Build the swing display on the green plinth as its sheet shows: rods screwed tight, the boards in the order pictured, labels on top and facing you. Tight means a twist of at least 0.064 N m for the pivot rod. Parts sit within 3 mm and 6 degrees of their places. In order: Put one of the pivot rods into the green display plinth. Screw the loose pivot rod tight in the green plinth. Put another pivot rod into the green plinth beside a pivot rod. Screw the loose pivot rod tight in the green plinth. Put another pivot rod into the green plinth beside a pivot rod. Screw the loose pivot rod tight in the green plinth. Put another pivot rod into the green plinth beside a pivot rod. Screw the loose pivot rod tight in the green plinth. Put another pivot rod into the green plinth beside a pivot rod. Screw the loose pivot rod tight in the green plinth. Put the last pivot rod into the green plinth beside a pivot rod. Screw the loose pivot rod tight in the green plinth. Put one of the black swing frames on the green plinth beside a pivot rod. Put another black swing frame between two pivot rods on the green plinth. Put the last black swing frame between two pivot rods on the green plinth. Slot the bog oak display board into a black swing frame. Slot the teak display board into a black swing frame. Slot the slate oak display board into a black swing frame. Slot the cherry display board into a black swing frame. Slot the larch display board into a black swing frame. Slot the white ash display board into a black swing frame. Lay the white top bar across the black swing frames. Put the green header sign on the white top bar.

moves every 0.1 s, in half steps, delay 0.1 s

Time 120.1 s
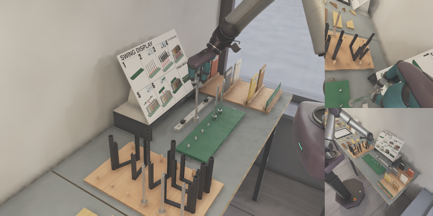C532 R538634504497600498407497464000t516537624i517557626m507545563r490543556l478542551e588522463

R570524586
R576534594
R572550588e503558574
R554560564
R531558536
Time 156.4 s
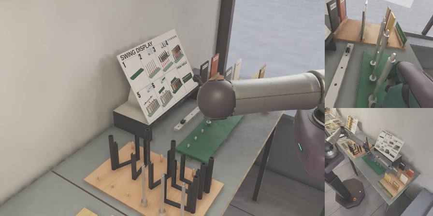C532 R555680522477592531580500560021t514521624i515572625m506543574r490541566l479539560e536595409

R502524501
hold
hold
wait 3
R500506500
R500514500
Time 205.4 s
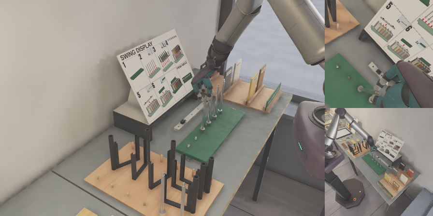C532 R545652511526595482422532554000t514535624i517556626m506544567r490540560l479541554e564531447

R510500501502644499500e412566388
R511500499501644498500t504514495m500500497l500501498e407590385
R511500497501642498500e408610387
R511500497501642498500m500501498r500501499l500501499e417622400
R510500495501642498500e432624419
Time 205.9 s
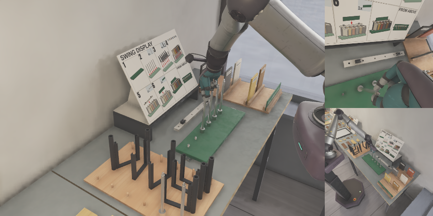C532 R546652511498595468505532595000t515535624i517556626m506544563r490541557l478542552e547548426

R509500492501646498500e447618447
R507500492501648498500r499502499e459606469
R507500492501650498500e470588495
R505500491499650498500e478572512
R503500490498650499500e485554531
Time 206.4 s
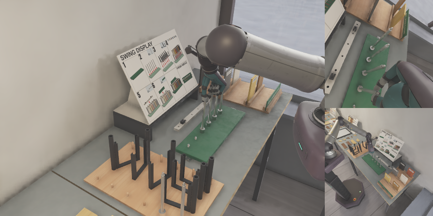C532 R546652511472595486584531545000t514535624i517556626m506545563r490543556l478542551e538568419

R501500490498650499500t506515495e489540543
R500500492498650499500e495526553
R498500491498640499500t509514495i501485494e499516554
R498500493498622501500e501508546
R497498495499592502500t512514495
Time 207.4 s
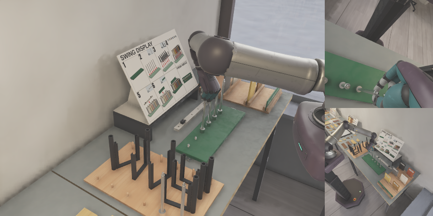C532 R545652509481595523561530427000t513536623i516554625m506545562r490543556l478542551e537574430

R504500501500500500500
Rt510514496
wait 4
Rt504508498i501494498
Rt500501500i500499500
Rt500498500i500502500
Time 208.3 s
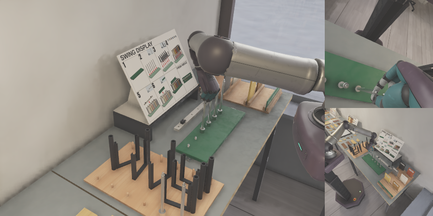C532 R545652509481595523561530426000t516536624i516554625m506545562r490543556l478542551e537574430

Rt501496500i500504500
Rt502491500i499511500m500500502r500499502l500499501
Rt502484500i499519499m500499505r500498504l500498503
Rt500488500i499514500m500499504r501497505l501498506
Rt499496500i499507500m500499507r500499506l500499504
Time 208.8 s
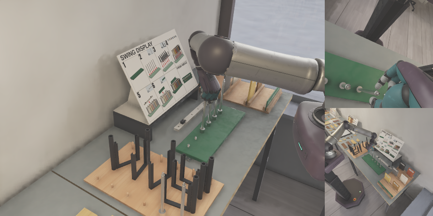C532 R546652509481595523561530427019t516523624i515569625m506544566r490541559l478540553e537574431

Ri500500501m500500506l500500503
Ri500499500m500500506r500500504
R502498501500496500500m500500502r500500502l501500502
R505498504501486496500m500500502r500500502
R505498506502470492500r500500501
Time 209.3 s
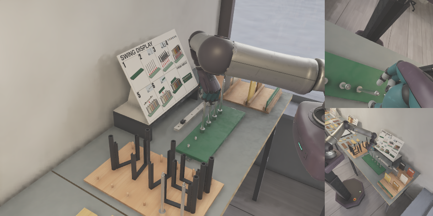C532 R546652509481595523562530427021t515522624i515572625m506543573r490540565l478540558e537574430

R505500506505450485500l500499501
R501502502507430477500e492534450
R500502500512416472500
R500504500517408472500
R502504499521404473500
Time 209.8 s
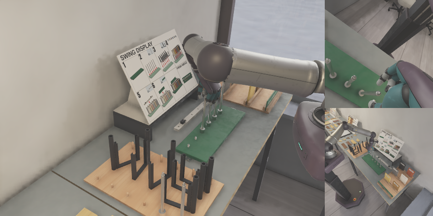C532 R546653510485597520589522461021t515522624i515572625m506543574r490540566l478539560e536579420

R504504499524402474500e508538388
R505506497527402479500
R505506497530402482500
R505508497533404487500e530516386
R505522497529416492500e527514410
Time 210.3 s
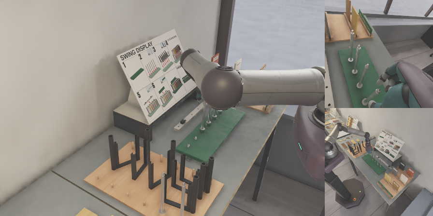C532 R546654510484595526595508530021t515522624i515572625m506543574r490540566l478539560e539584398

R505552497522442496500e517526451
R506584500e504542480
R504606501506488500500
R504610501
R504604501
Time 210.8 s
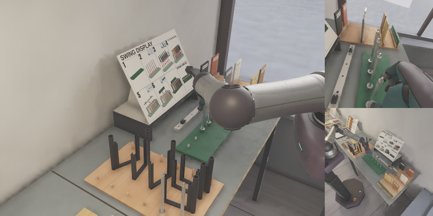C532 R546668510477592531580500560021t515522624i515572625m506543574r490540566l478539560e541592392

R504586501
R504564501
R504542501
R502522501
R502510501
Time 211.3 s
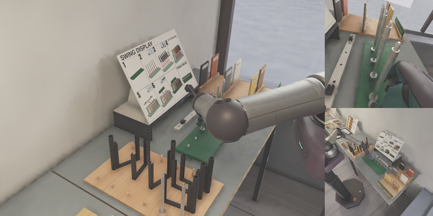C532 R546683510477592531580500560021t515522624i515572625m506543574r490540566l478539560e540600395

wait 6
R501500502
hold
hold
hold
R502504501
R502512501
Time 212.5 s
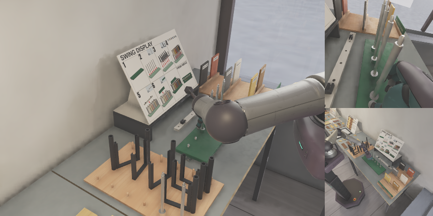C532 R546684510477592531580500560021t515522624i515572625m506543574r490540566l478539560e540601395

R500520500e502522499
R500524500
R502522501
R502518501
R504512501
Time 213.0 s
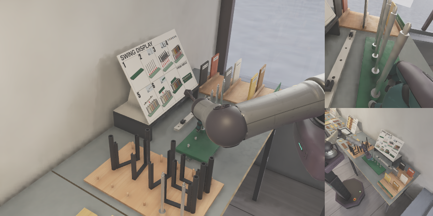C532 R546688510477592531580500560021t515522624i515572625m506543574r490540566l478539560e541605395

hold
hold
R502500501t500504500i500496500
hold
Rt500504500i500496500
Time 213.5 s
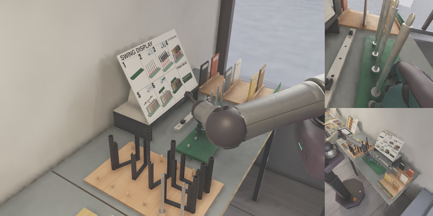C532 R546689510477592531580500560018t515524624i515570625m506543574r490540566l478539560e541605395

Rt500504500i500495500
hold
Rt500503500i500495500
Rt499503500i500495500
Rt499504500i500495500
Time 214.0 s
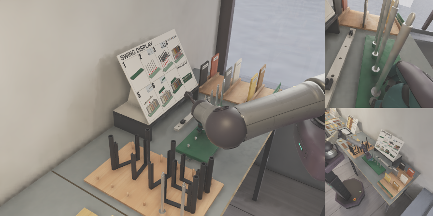C532 R546689510477592531580500560010t515529624i515564626m506543574r490540566l478539560e541605395

Rt500502499i500496499
Rt501510497i502489496m500500498r500500498l501501498
Rt502518494i503482493m500500497r500500497
Rt502520493i503480492m500500497r500500497l501501497
Rt503520493m500500497r500500497
Rm500500497r500500497l500500498
Rm500500497r500500497l500500498
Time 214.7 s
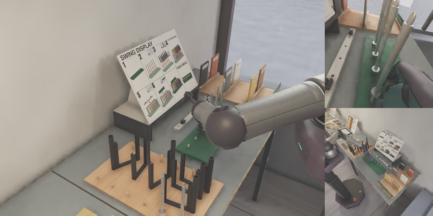C532 R546689510477592531580500560006t515531624i515561625m507544570r490540562l479540556e541605395

Rm500500497r500500497l500500498
hold
Rm500500497r500501497l500501498
hold
Rm500500497l500501498
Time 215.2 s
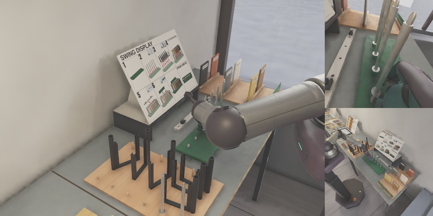C532 R546689510477592531580500560006t515531624i515561625m507544565r490541557l478541552e541605395

Rr499501499
hold
Rm500501499r500501499
R502496501
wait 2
R502496501500504500500
R502496501500510500500
R500496500500520500500
R501496498500530500500
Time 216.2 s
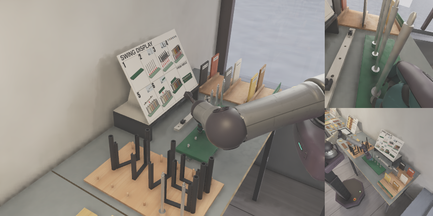C532 R546689510478592532582499558007t514531624i515561625m507545563r490542556l478541551e541607395

R501496498500538500500
R500496500499544502500
R500498500499546502500t506519494r499501500
R500496500500548500500
R498496499500548500500t508520494e494518536
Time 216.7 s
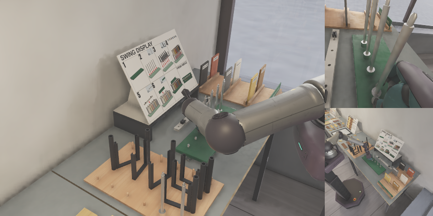C532 R546689510487592537594500533007t512531623i515561625m507545563r490543556l478541551e541611399

R498496499500548500500
R498498501500546500500
R499496504500546500500
R499496504500548500500t510519494
R499496504500548500500
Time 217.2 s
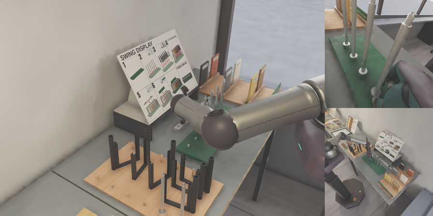C532 R546689509500592539600500501006t511532623i515561625m507545563r489543556l478541551e539613407

R499498504500546500500
R500498506500540500500t512519494
R500496506500532500500
R502498507500522500500
Rt514518494
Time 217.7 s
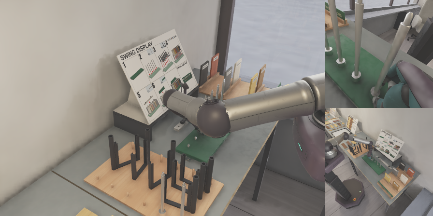C532 R545689509511592538596500472005t510533623i515561625m507545563r489543556l478541551e538612417

R502498507500506500500
hold
R505498506t515519493i503481493
hold
hold
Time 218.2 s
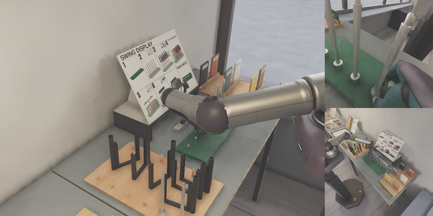C532 R545689509513592537595499469006t512532623i515561625m507545563r489543556l478541551e538612419

R502500501
R502498501
hold
hold
R502500501
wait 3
Rt512518494i503482494
Rt506509498i501491498
Rt500499500i500501500
Rt500498500i500502500
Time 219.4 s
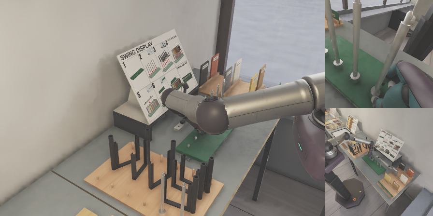C532 R545689509513592537595499469007t513531624i515562626m507545563r489543556l478541551e538612418

Rt500496500i499504500
Rt501491500i499509499m500500502r500499502l500499502
Rt502492500m500497504r501497504l501497503
Ri500505500m500499507r500498506l501498505
Rt501499501m499500506r500500504
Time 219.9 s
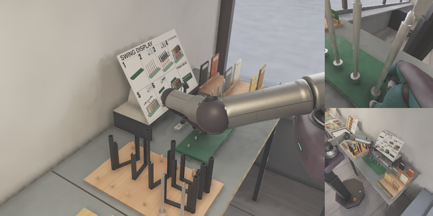C532 R545689509513592537595499469020t514522624i515572625m507543568r490540560l479539555e538612419

Rm499501506r500500503l501500503
Rm500499503r500500502l500500502
Rm500500502r500500502l500500502
R502498501m500501502r500500502
Rr500500502l500500501
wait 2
